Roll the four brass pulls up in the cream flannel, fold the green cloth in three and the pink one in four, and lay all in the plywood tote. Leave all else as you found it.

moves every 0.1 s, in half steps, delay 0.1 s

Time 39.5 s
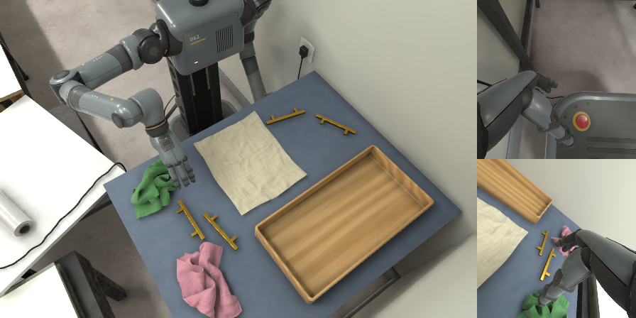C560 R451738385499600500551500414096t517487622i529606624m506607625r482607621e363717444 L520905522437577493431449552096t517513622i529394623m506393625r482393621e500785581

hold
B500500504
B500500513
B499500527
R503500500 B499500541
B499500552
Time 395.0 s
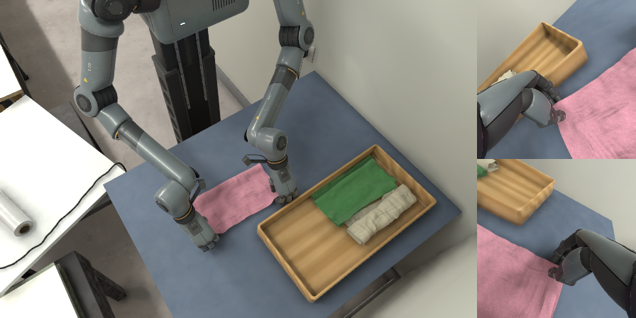C560 R471774344512597522553513416013t517532623i525562624m506561624r486561621e397696417 L528775378493599511449487585018t517471624i525435624m506437624r486435621e541697477

R505488494496502499500t500496500i500504500m500504500r500504500 L507486493494500498500t500501500m500495501r500499500
R504488496497502497500i500502500 L505488494m500495501
R501490499497500497500 L503490497497500497500
R500494500 L501492499
Lm500501500
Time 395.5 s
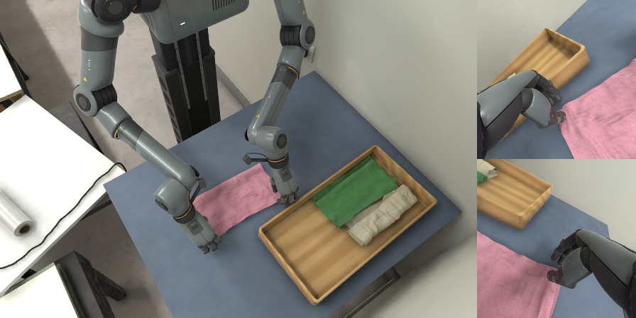C560 R472772343513597519553509416021t517528623i525566625m506566625r486566621e396696418 L529772377496600508449491585022t517472624i525435625m506432625r486434621e542697478

Lm500502500
hold
Lm500502500
R500498500t500499500i500501500m500501500r500501500 L500498500t500501500i500499500m500501500
R500488500497500500500 L500486503497500500500
R499476501496498499500t500498500i500502500m500502500r500502500 L503474505494500498500t500502500i500498500m500499500r500499500
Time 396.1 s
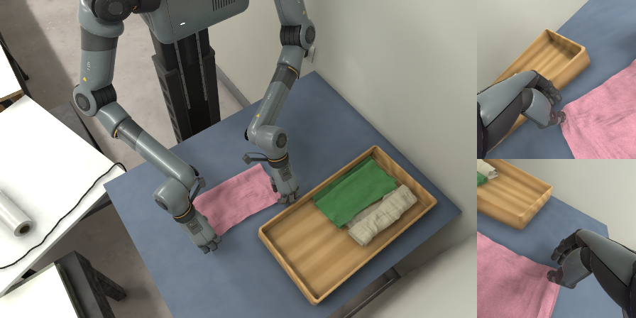C560 R472770342513597518553508416023t517527623i525566625m506567625r486567621e396696418 L529771377496600507449492586022t517473624i525434625m506434625r486434621e543697479

R496464504493494499500 L508462512493500496500t500501500i500499500
R493456505491492498500t500498500i500502500m500502500r500502500 L512452516491500495500t500501500i500499500m500498500r500498500
R493456505490492496500 L514450518490500494500t500501500i500499500
R493462505490490499500t500497500i500502500m500502500r500503500 L515454519490500494500e525494535
R492468506492486501500i500502500m500502500r500502500 L518460522490500494500t500501500i500499500r500499500
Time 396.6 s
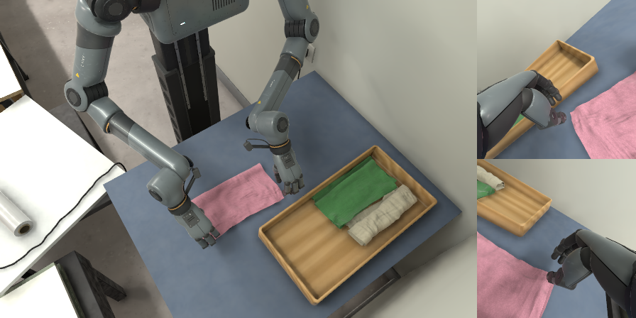C560 R471760343514598511559500420027t517525623i526569625m506569625r485569621e389694420 L532758381501600498449502586026t517474624i525432625m506432625r486432621e548696487

R491474508494480500500t500497500i500503500m500503500r500503500 L520466526491500495500t500501500i500499500m500499500
R491476510496476502500 L522468530493500496500
R491476510495476503500t500497500i500503500m500503500r500503500 L523470531493500496500t500501500i500499500r500499500
R488478513495478503500 L528472535493500496500
R485480514496478502500t500497500i500502500m500502500r500502500 L532474539493500496500t500501500i500499500m500499500r500499500
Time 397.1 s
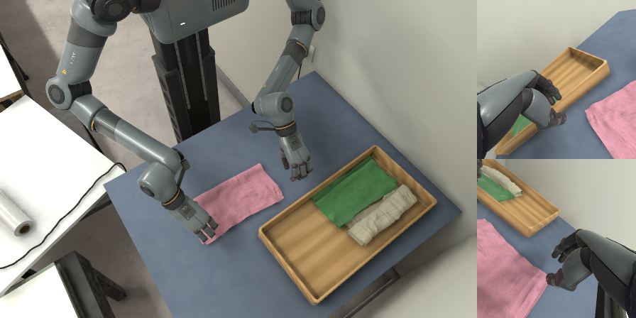C560 R468753346510599507575498434035t517521623i526573625m506573625r485573621e380687415 L539749389506599490449511585028t516475624i526431625m506431625r485431621e553694500

R485486514496478502500 L531478541493500496500
R487490515496480502500t500498500i500502500m500502500r500502500 L528484535496500496500e519482541
R489494512497486500500i500501500 L523490528497500497500e517484532
R492498506497490500500m500501500 L515494522497500497500e510488525
hold
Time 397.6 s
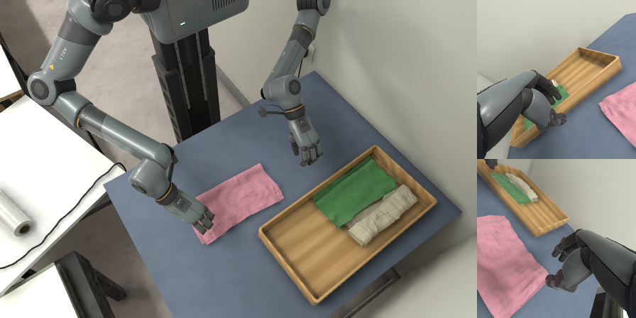C560 R465750349508600505584496446039t517519623i526575625m506575625r485575621e374681413 L545745397508599485450517585029t516476624i526430625m506430625r485430621e557691509

R499498501500498500500 L503500503
hold
hold
R505500507500494500500t500499500i500501500
R512498516499486501500t500498500i500502500m500502500r500502500
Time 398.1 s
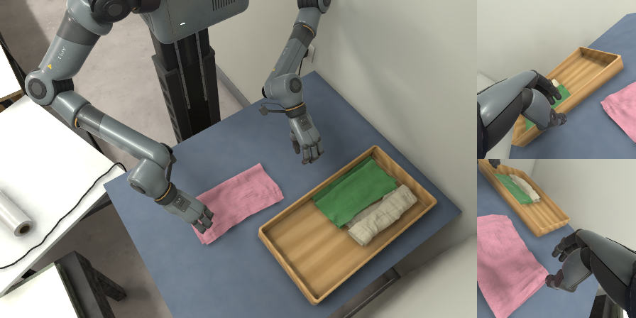C560 R465750350507600505586496449040t517519623i526575625m506575625r485576621e373679412 L546745398509598485450517585029t516476624i526430625m506430625r485430621e557690511

R518496524497478500500
R522496530496472502500t500497500i500502500m500503500r500502500
R525496533496470502500i500502500r500502500
R526498531497470500500t500497500i500503500m500502500r500502500
R524498530497470500500m500502500r500502500
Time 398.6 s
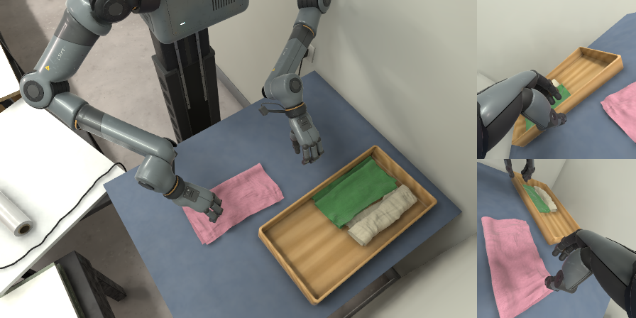C560 R471749357505600503596496473046t516515623i526578625m506579625r485578621e373675406 L546745398509598485450517585029t516476624i526430625m506430625r485430621e557690511

R523498528496470502500t500498500i500502500m500502500r500502500
R521498527496470502500t500498500i500502500m500502500r500502500
R521498527497470500500t500497500i500502500m500502500r500503500
R523500526497470500500i500502500m500502500
R521500524497470500500i500502500m500502500r500502500
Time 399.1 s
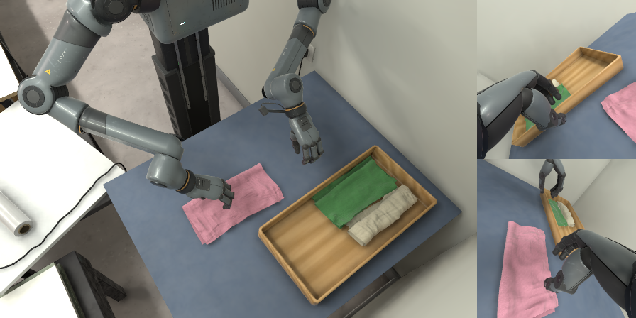C560 R477749365504600501600496502053t516512623i527581625m506581625r484582621e376673399 L546745398509598485450517585029t516476624i526430625m506430625r485430621e557690511

R520500523499470501500t500498500i500503500m500502500r500502500
R520502520500470500500m500502500r500502500
R520502520500470500500t500497500i500502500m500503500r500503500
R520504520500470500500m500502500r500502500
R518504519500470500500t501497500i500502500m500503500r500502500
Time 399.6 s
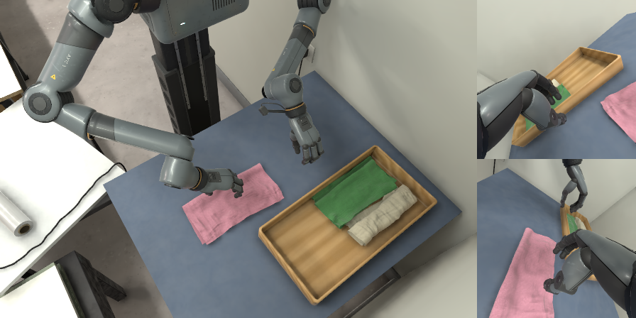C560 R483750371503600501595497531059t516509623i527584625m506585625r484585621e382673392 L546745398509598485450517585029t516476624i526430625m506430625r485430621e557690511

R517504517500470500500i500502500
R516506515500472500500t500497500i500503500m500502500r500502500
R515506513501476501500r500502500
R510504509500482503500i500502500m500501500r500502500
R507502507500488500500m500501500
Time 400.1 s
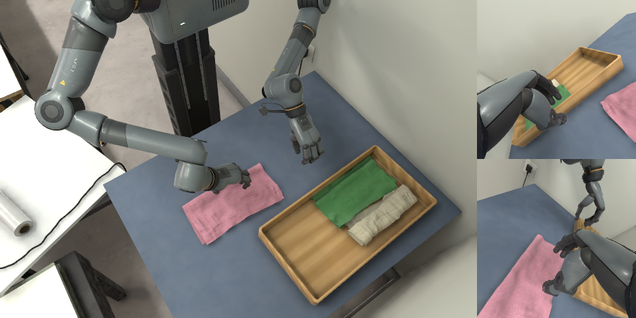C560 R487751375502600502585497553065t517506623i527587625m506587625r484587621e389674388 L546745398509598485450517585029t516476624i526430625m506430625r485430621e557690511

R503502503500494500500
R500500500500498500500
R500500500
hold
hold
R500508500e500508500 L500508500e501508501
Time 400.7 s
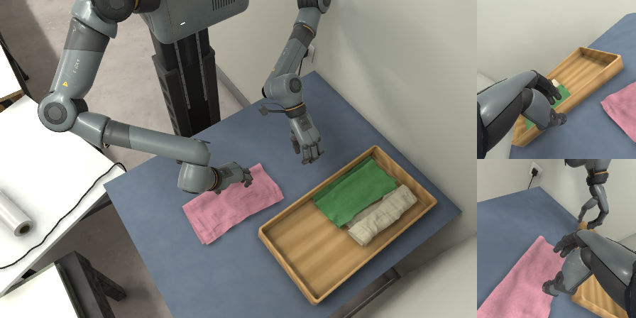C560 R487751375502600502583497555066t517506623i527588625m506588625r484588621e390675388 L546745398509598485450517585029t516476624i526430625m506430625r485430621e557690511

R500524500e500524500 L500524500e501524501
R500538500e500538500 L500538500e499538501
R500548500e501544501 L500548500e497544500
R500550500e501544501 L500550500e497542500
R500546500e501542501 L499546501e499542501
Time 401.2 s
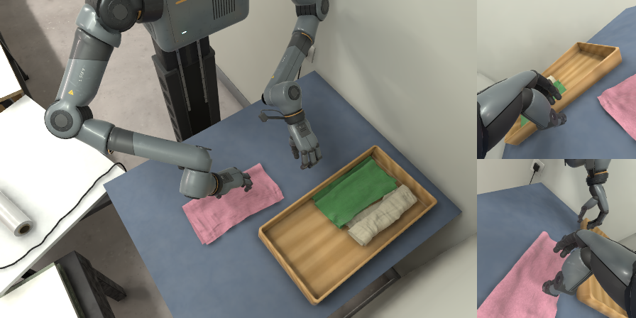C560 R487762375502600502583497555066t517506623i527588625m506588625r484588621e391685388 L546756398509598485450517585029t516476624i526430625m506430625r485430621e557699511

R500538500e500540500 L499538501e500540500
R499538501e500540500 L500538500e500540500
R499536501e499538499 L500536500e501540499
R500528500e497536497 L499526499e504538501
L500512500
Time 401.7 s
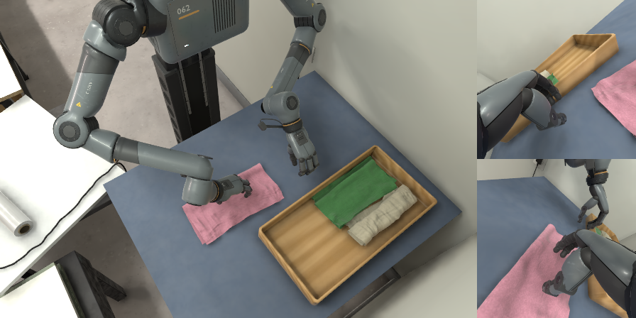C560 R487772375502600502583497555066t517506623i527588625m506588625r484588621e390695388 L546766398509598485450517585029t516476624i526430625m506430625r485430621e557710511

hold
hold
hold
hold
R501504499
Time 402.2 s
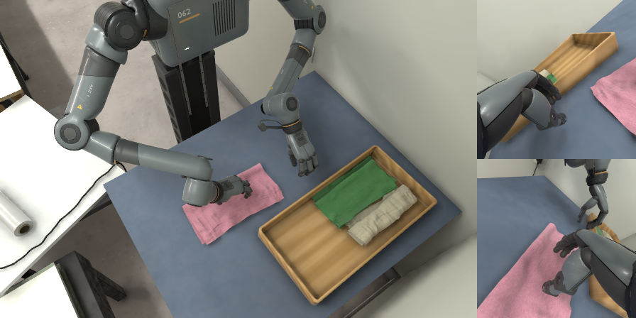C560 R487772375502600502583497555066t517506623i527588625m506588625r484588621e390696388 L546766398509598485450517585029t516476624i526430625m506430625r485430621e557711511

R503508500
R506512500499500501500
R506514500
R506514500
R507512498
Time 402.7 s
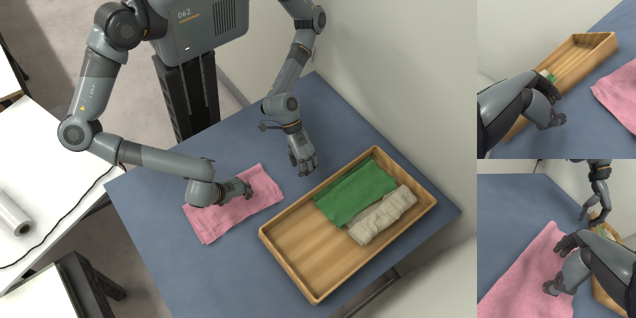C560 R488776375502600502583498555066t517506623i527588625m506588625r484588621e392697388 L546766398509598485450517585029t516476624i526430625m506430625r485430621e557711511

R505510497
R503506497
hold
R500502500
hold
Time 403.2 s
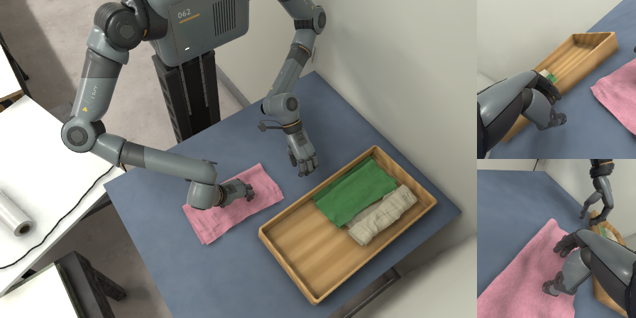C560 R489777374502600501583498555066t517506623i527588625m506588625r484588621e394698388 L546766398509598485450517585029t516476624i526430625m506430625r485430621e557711511

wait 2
R500502500
R500504500
R500506500
R500508500
R500508500
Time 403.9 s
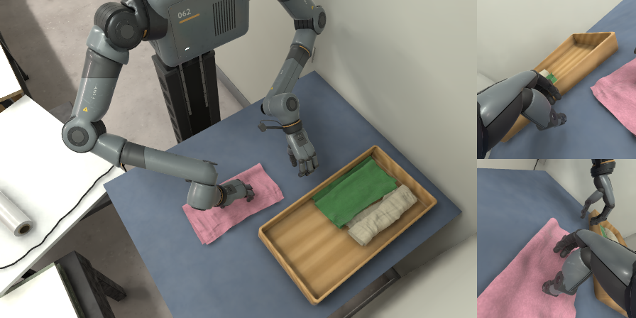C560 R489778374502600501583498555066t517506623i527588625m506588625r484588621e394699388 L546766398509598485450517585029t516476624i526430625m506430625r485430621e557711511

R499506501
R499506501
R500506500
R500500500
hold
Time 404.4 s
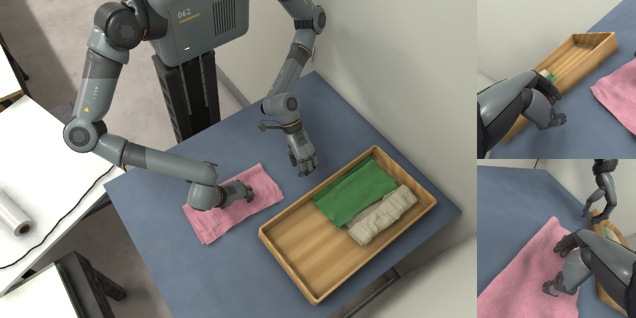C560 R489780375501600501583498555066t516505623i527588625m506588625r484588621e394699388 L546766398509598485450517585029t516476624i526430625m506430625r485430621e557711511

Rt501500501
hold
hold
hold
hold
R500504500500500500500
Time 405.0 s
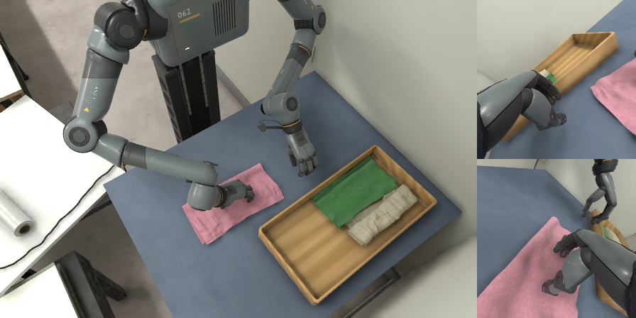C560 R489779374501600501583498555066t517505624i527588625m506588625r484588621e394699388 L546766398509598485450517585029t516476624i526430625m506430625r485430621e557711511

Rt500498500
R499506501t500502500i500498500m500499500r500495500
Rt500506500i500496500m500498500r501494500
R499508499t500510500i500494500m500497500
R500508500i500495500m500497500r500497500
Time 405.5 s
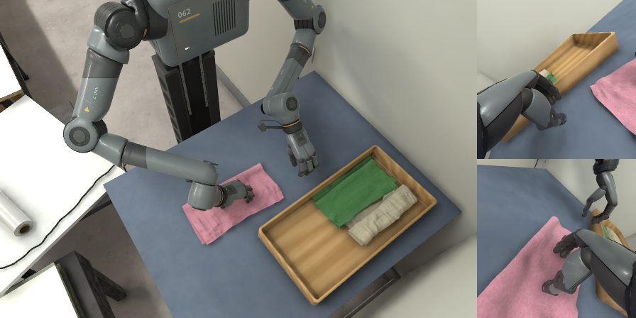C560 R489780374501600500583499555062t517507624i527584625m506586625r484583621e395699388 L546766398509598485450517585029t516476624i526430625m506430625r485430621e557711511

R499508501t501516499i499492500m500494500r500497500
R497508500i500493500r500496500
R496508499t501514498i499493499m500493499r500495500
R496508499t501508499i500495499m500494499r501493500
R496506499t500503500i500498500r500496500
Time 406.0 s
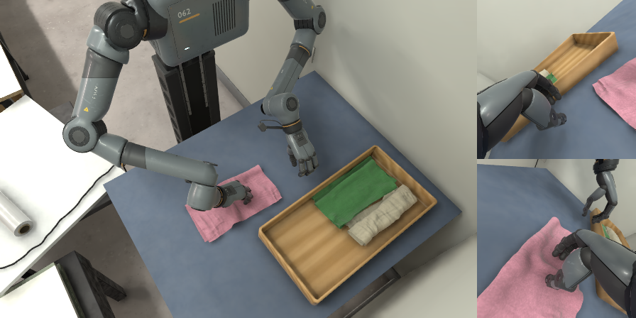C560 R488780374501600500583499555038t517522622i526574624m506578624r485576621e394699388 L546766398509598485450517585029t516476624i526430625m506430625r485430621e557711511

R496506499t500498501i500501501m500499501r500499500
R496506499t500493501i500504501m500502501r500504500
R494508498t500495501i500502500m500500501r500502500
R493508496t500494501m500499500
R493508496t500497501i500499500r500498500
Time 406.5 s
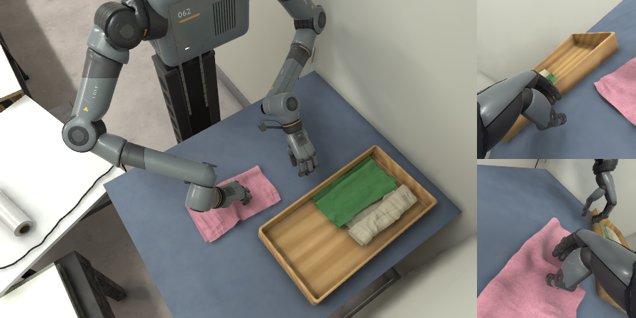C560 R488780374501600501583498556039t517521623i526576625m506577625r485577621e394699388 L546766398509598485450517585029t516476624i526430625m506430625r485430621e557711511

R493508496t500499501r500495500
R491510495t500506499i500495499m500498499r501494500
R491510495t501516497i499489498m500494499
R491508498t502525493i499484497m500491498r500497500
R496506499t503526491i499485496m500490498r500497500
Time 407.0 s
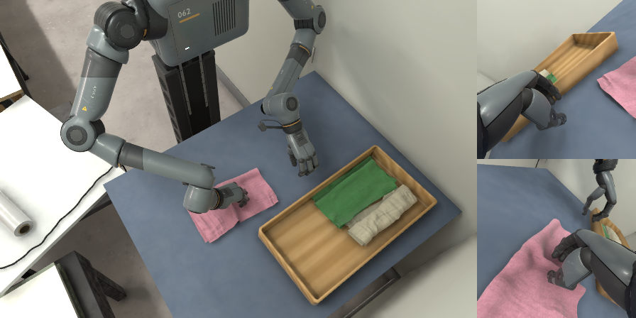C560 R486780372501600501583499555017t518535621i525566623m506572623r485570621e393698388 L546766398509598485450517585029t516476624i526430625m506430625r485430621e557711511

R497506497t502519493i499487497m500491498r500495500
R496506496t501509497m500493499r501494500
R494506498t501506499m500495500
R493508496t501507498m500496500r500495500
R493508496i499491498m500496500r500496500
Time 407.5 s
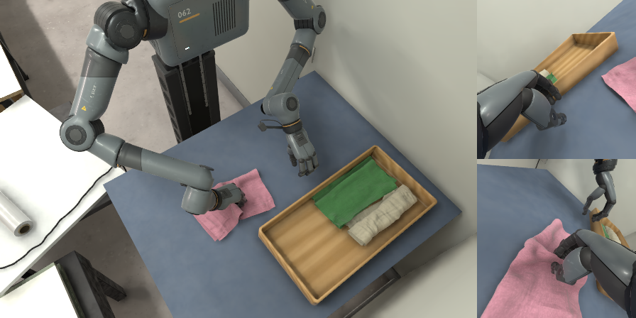C560 R485780372502600501583498555001t519545618i525562623m506563623r486564621e393698388 L546766398509598485450518585029t516476624i526430625m506430625r485430621e557711511

R493510496t501508497i499490497m500495499r500496500
R493510496t501509497i499489497
R491510495t502514494i499486496m500493498
R491510495t502515493i499485495r500498500
R490510496t502516493i499484495m500493498
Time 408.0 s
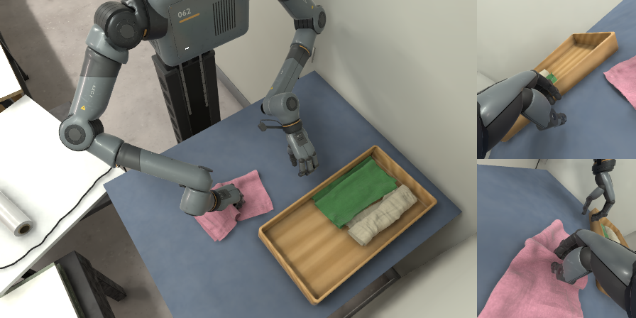C560 R485780371502600501583497555000t518545619i525562624m506562623r486560621e392698388 L546766398509598485450518585029t516476624i526430625m506430625r485430621e557711511

R490510496t502517492m500493497
R491510495i499483494m500492497r500498499
R491510495
R491510495t502518491
Rm500492497r500499500
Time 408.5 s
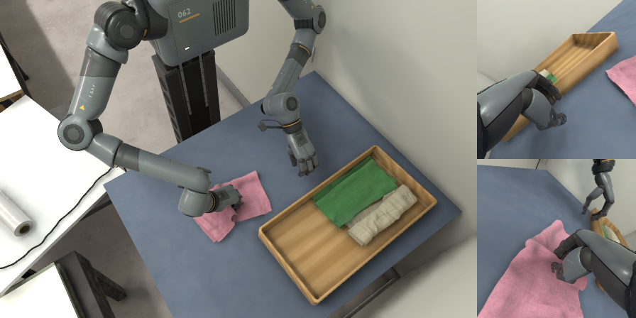C560 R483780370502600501583497555000t518546619i525562624m506561624r486558621e392697388 L546766398509598485450517585029t516476624i526430625m506430625r485430621e557711511

Ri499482494
R496508499r500499500
Rm500491497
R496510499r500499500
hold
Rt502519491i499482493r500498500
hold
Rm500491496
Rt503520490
R496508499
R496502499 L497492497500496500500
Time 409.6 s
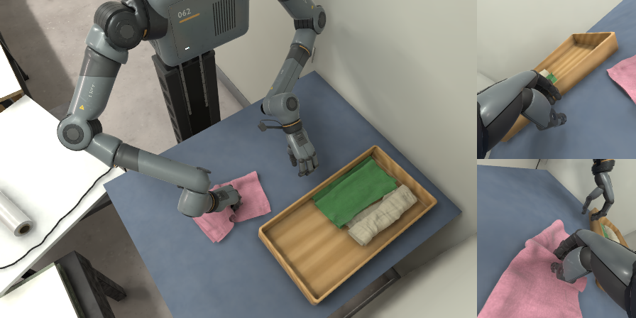C560 R483780370502600501583497555000t518545620i525561624m506561624r487555621e392697388 L546766398509598485450517585029t516476624i526430625m506430625r485430621e557711511

R496490499 L494484495500492500500
R497474500 L490476494500488500500
R500462500i498481493 L488468495500484500500
R500458500 L490466496500482500500
R501458501 L491468498500484500500
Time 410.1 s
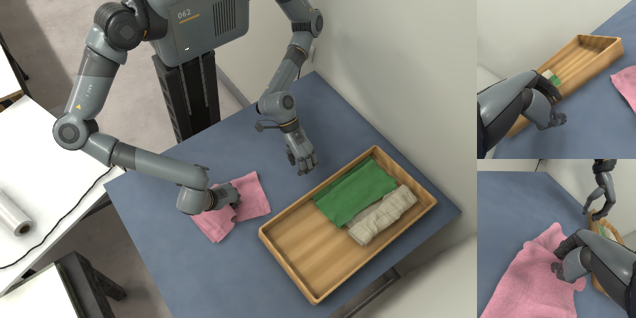C560 R483775370501600501583498555000t518545620i525561625m506561624r487555621e389695388 L544761397510598486442517580029t516476624i526430625m506430625r485430621e555713509

R500458500500502500500m500490496 L494468498500488500500
R500458500 L497468500500492497500
R500460500500502500500r500499500 L499468501500494497500e501500493
R503460500500504500500t503521490 L499470504499494499500e502498494
R503460500 L499470504499494499500
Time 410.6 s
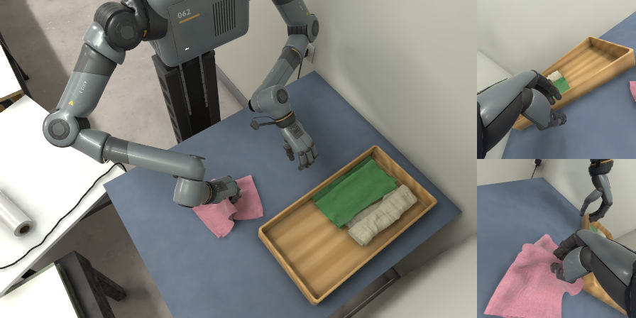C560 R483762370502600501584498554000t518545620i525561625m506560624r487555621e385689386 L543751397513598487434518573029t516476624i526430625m506430625r485430621e552715506

R503458500501502501500 L500470503499494499500
R501458499503504500500i498480492m500490496 L500470503497496497500
R501460499501504499500 L500470503497496497500
R501460499t503522489 L502470504499494499500
R503458500500502500500r500499500 L503468505499494499500
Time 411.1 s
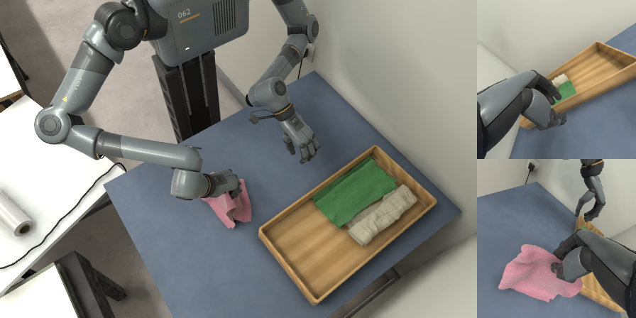C560 R484750370502600501586498551000t518545621i525561625m506560625r487554621e383685385 L543743398515598485431521569029t516476624i526430625m506430625r485430621e551716505

R504458498500504500500 L503470505499494499500
R503458497 L502472507499496499500
R504464498500502500500 L502474507500496497500e507498495
R504466498500502500500 L505476507500496497500
R503474497 L504482504499496499500
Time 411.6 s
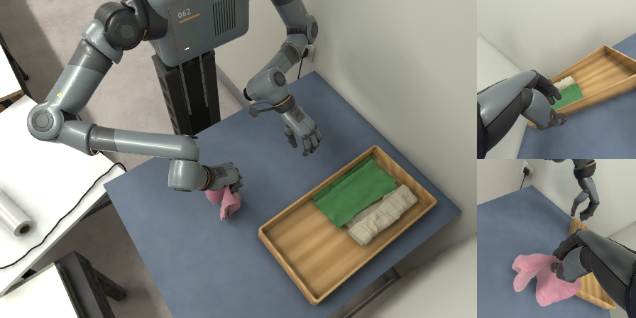C560 R485739369502600501587498549000t518545621i525561625m506560625r487553621e382681383 L544735400517597485428523565029t516476624i526430625m506430625r485430621e552716504

R501482499500502500500 L503488503
R501490501 L501494501
hold
hold
hold
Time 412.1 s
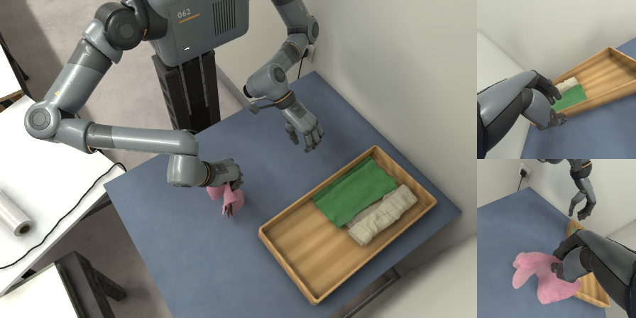C560 R485736369502600501588498548000t518545621i525561625m506560625r487553621e381680383 L544733400518597484427524564029t516476624i526430625m506430625r485430621e551716504

hold
hold
hold
R500500500
hold
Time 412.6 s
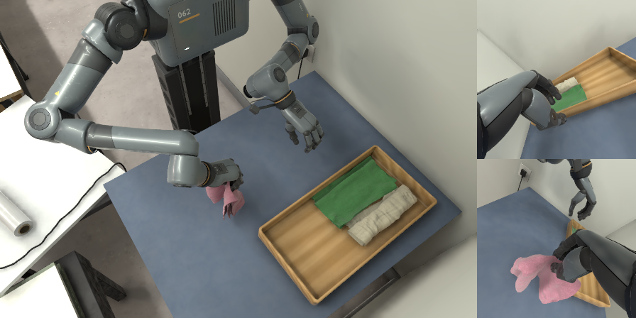C560 R485736369502600501588498548000t518545621i525561625m506560625r487553621e381680383 L544733400518597484427524564029t516476624i526430625m506430625r485430621e551716504

hold
hold
hold
hold
hold
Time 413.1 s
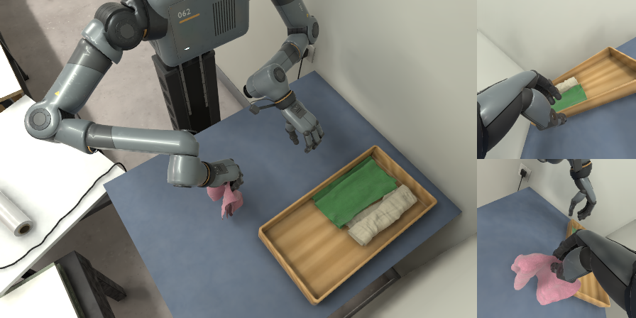C560 R485736369502600501588498548000t518545621i525561625m506560625r487553621e381680383 L544733400518597484427524564029t516476624i526430625m506430625r485430621e551716504

hold
hold
hold
hold
hold
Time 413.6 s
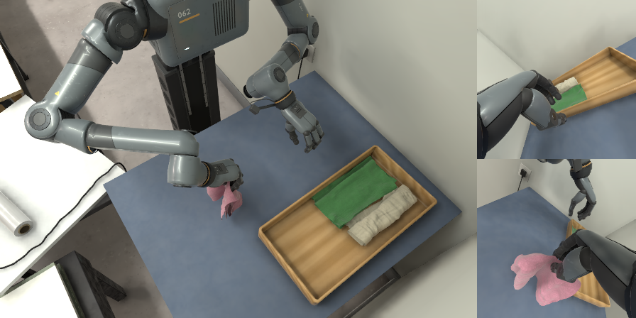C560 R485736369502600501588498548000t518545621i525561625m506560625r487553621e381680383 L544733400518597484427524564029t516476624i526430625m506430625r485430621e551716504

hold
hold
hold
hold
hold
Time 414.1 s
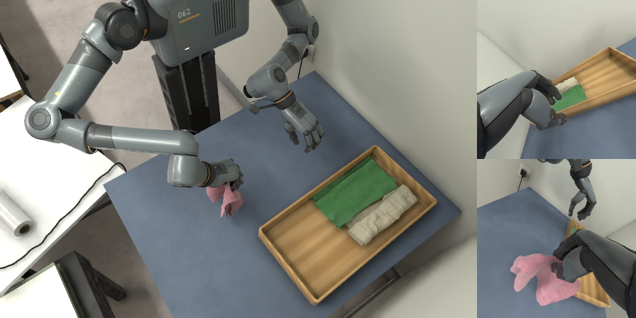C560 R485736369502600501588498548000t518545621i525561625m506560625r487553621e381680383 L544733400518597484427524564029t516476624i526430625m506430625r485430621e551716504

hold
hold
hold
hold
hold
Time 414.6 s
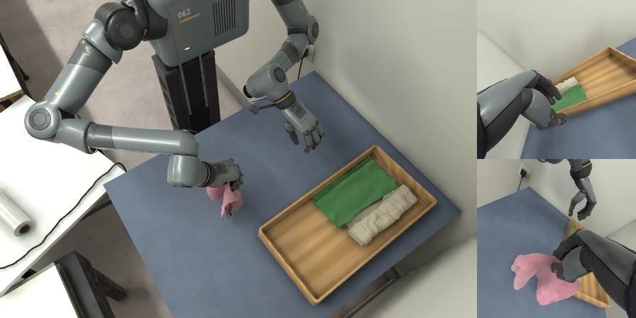C560 R485736369502600501588498548000t518545621i525561625m506560625r487553621e381680383 L544733400518597484427524564029t516476624i526430625m506430625r485430621e551716504

hold
hold
hold
R506494500501506499500 L503494503500498500500
R511486499501512499500 L507488507499496499500
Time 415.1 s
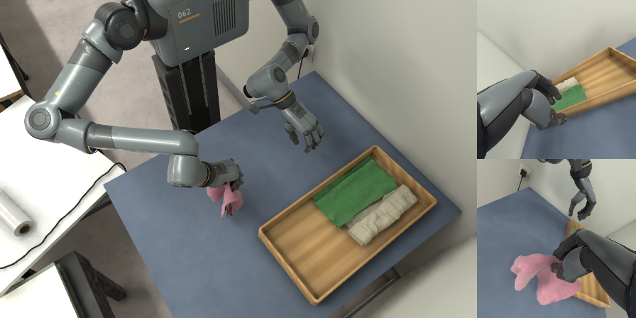C560 R485736369502600501588498547000t518545621i525561625m506560625r487553621e381680383 L544733400518597484427524564029t516476624i526430625m506430625r485430621e551716504

R516480500501518499500 L512482508499496499500
R518474500500524497500 L515478510499494499500
R521472500500528497500 L515476510499494499500
R523474501500528497500 L516478512500494500500
R524474500500526497500 L516478512500494500500
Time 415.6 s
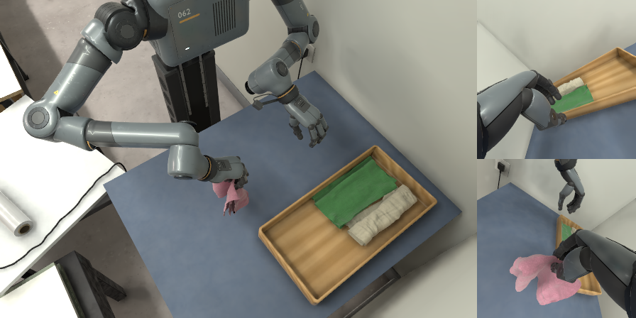C560 R490730369504600501596496528000t517545621i525561625m506561625r487553621e381679384 L548727403520597484424525560029t516476624i526430625m506430625r485430621e552715505

R523474501501526499500m500489495 L516480512500494497500
R523474501500528497500 L518480510500494497500
R524476503500526497500 L518480510499494499500
R524478503501526496500 L516482512499494499500
R524478503500528497500 L518482513499494499500
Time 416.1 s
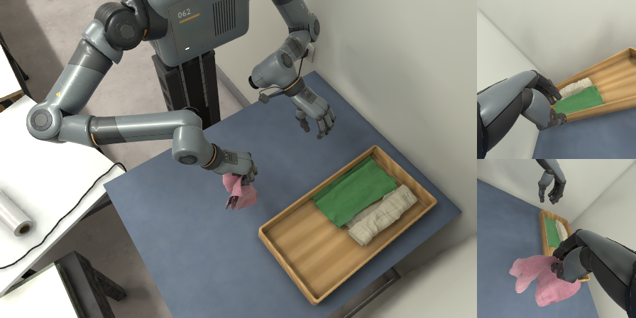C560 R496723369506600500600494505000t517545621i525561625m506561625r487553621e382681384 L552722405522596485421527556029t516476624i526430625m506430625r485430621e552715505

R523478504501526499500 L518484513499494499500e509494502
R523476504500526497500 L518486513501492499500e510494501
R523478504500528497500 L518486513501494499500e506496502
R524480506500526497500 L518486513499494499500
R524480506499526499500 L518488513499494499500
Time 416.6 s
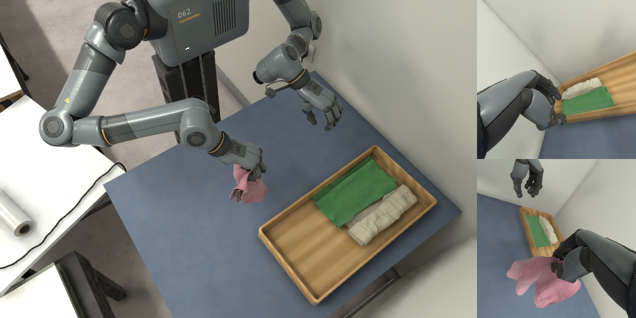C560 R503717370509600499597491476000t516545620i525560625m506561625r487553621e389689384 L558717409524596486418528550029t516476624i526430625m506430625r485430621e554714507

R524480506499526499500 L518488513
R526482507499526499500 L518488513499496499500
R524480506499526499500 L518488513499494499500
R524482506499526499500 L519488514501494499500
R526482507499528499500 L518490516501494499500e492504509
